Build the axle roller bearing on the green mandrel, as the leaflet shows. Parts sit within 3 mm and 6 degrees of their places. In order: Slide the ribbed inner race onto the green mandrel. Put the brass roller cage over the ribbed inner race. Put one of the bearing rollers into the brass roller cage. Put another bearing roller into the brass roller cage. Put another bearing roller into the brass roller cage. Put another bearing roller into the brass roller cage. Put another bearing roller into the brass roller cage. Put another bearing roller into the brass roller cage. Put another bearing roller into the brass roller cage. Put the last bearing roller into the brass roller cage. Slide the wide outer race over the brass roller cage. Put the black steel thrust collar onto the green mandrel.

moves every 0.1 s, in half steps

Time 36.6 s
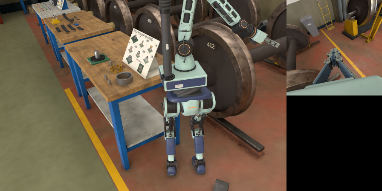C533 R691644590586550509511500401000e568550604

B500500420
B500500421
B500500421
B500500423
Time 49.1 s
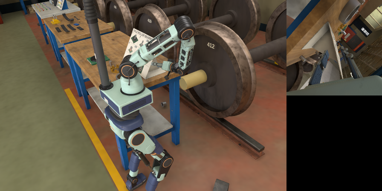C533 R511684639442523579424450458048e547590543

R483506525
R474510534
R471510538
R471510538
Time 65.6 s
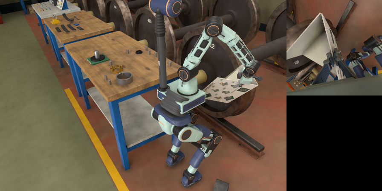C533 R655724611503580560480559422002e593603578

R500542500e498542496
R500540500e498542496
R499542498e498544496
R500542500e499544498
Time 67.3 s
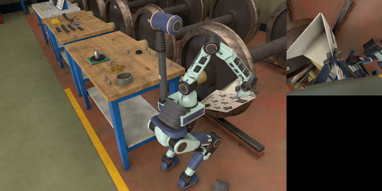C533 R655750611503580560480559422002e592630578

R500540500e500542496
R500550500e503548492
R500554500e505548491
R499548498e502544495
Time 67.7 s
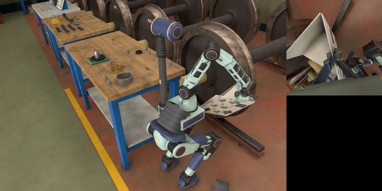C533 R655761611503580560480559422002e593639578

R500542500e499544498
R500534500e496540500
R500524500e491532504
Re494516501
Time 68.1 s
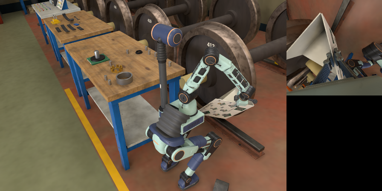C533 R655768611503580560480559422002e592648579

hold
hold
hold
hold
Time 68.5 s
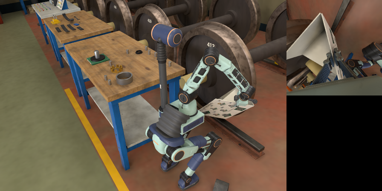C533 R655768611503580560480559422002e592649579

R501504511
R502508523505498502500
R502510534
R502514539505496502500
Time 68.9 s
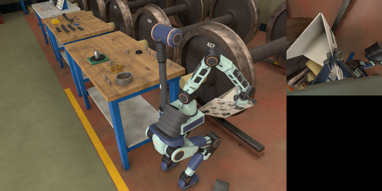C533 R655770617501579561481560422002e594649579

R500516544
R499520547505494502500
R497524550504494500500
R496526548504494500500e527514492
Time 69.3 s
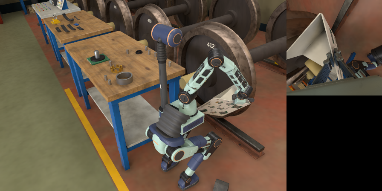C533 R655775627499579562484561422002e599652579

R492528550503492501500e530516493
R492530550501492502500e531518497
R489530549501492502500e533518500
R489530547502492499500e533518500
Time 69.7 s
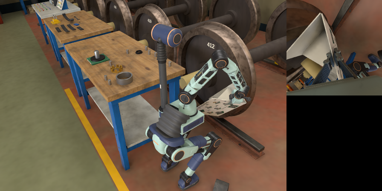C533 R652782638495579560488560421002e605655579

R488530545502492499500e532518503
R486528542500492500500e530518504
R486528537500492500500e528518503
R488524532500492500500e526516504
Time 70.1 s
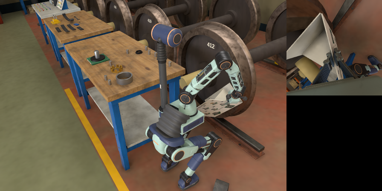C533 R650788646493581559493558419002e612658581

R489518525502494499500e521514502
R491514519502496499500e518512501
R494508511e510508498
Re505504496
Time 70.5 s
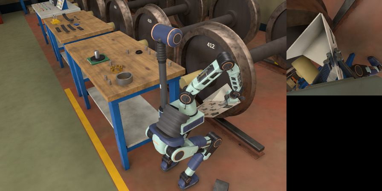C533 R648792651492581558497558418002e615660583

hold
hold
hold
R497506508501498502500e508506498
R492512517500496500500e514510502
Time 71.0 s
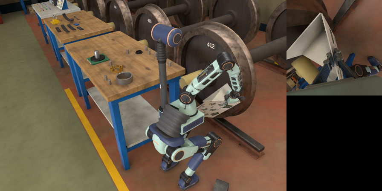C533 R648792651492581558497558418002e616661583

R489516523500494500500e518514505
R486518526502494499500e520516506
R484522532502492499500e524518509
R481526535500492500500e527520512
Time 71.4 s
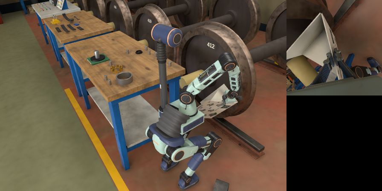C533 R645796656490582556501556417002e620663586

R478528539500492500500e529522515
R478526539500492500500e529524515
R475528540500492500500e530526517
R474530543499492498500e531526523
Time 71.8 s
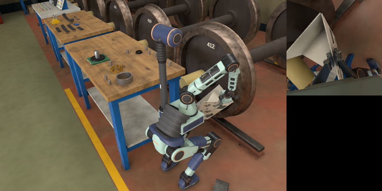C533 R640803666488584553507554416002e626668591

R472532544501490497500e529526530
R472530544499490498500e528528533
R472532544499490498500e529532530
R470532545501490497500e529534530
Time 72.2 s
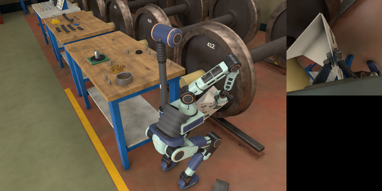C533 R633811676487586550515552416002e632674599

R473534541501492497500e530538526
R475532540500492496500e528538527
R476534539500492496500
R479534536500492496500e525540530
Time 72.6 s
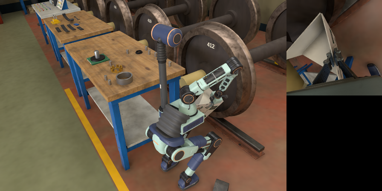C533 R627819685488587548523549416002e638683606

R482532533500492496500e517534536
R482532537501494493500e519538536
R483528534502494495500e518538525
R488522526502494495500e515536517
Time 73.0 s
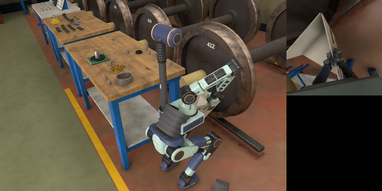C533 R623826692491588547529547417002e642689614

R490520522503496497500e514534511
R490514518503498497500e510528508
R493508510502498499500e507516501
Re503508497
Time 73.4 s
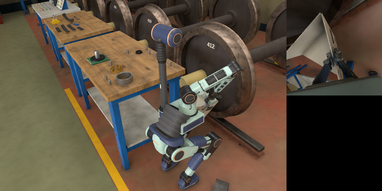C533 R621830696493588546533546418002e643694618

Re503504492
Re503504492
R500498500501500502500e503506492
R500498500e503506492
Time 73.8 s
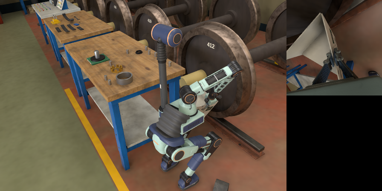C533 R621830696492588546533546417002e643694618

Re503504492
Re503506492
Re503506492
Re501504493
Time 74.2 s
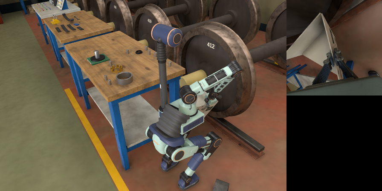C533 R622830696492588546533546417002e643694618

R500500500
R496504506502498499500
R491510515
R488512521503496497500
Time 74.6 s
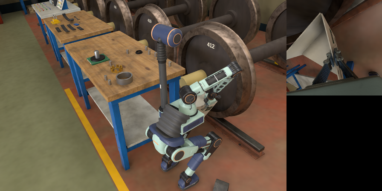C533 R620832698493589546534545418002e644696619

R488514526505496496500
R483514530505494496500
R479514532503494497500
R474514534505494496500
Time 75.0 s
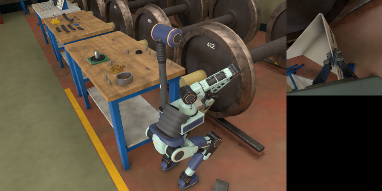C533 R617835703495588547539545420002e645702625

R471514538507496497500
R469514538508496498500
R467514539506494499500
R463512539506494499500e496532535
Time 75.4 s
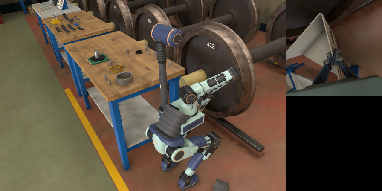C533 R610839712496586550543547423002e646711630

R463510539508496498500e499536527
R460510538509496500500e505556511
R460508538510494502500e507560501
R462502537512494501500e503554503
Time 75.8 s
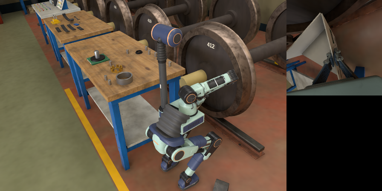C533 R600841721496583555547550428002e646720635

R462500537513496499500e503550505
R462498537513494499500e498546510
R466498536513492499500e499542507
R472496530514492498500
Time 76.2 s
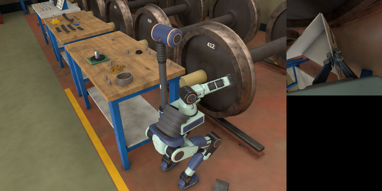C533 R592841729495579562551555434002e645730639

R479496525514492496500
R480498523513492499500
R477498522511492499500
R477500517509492500500
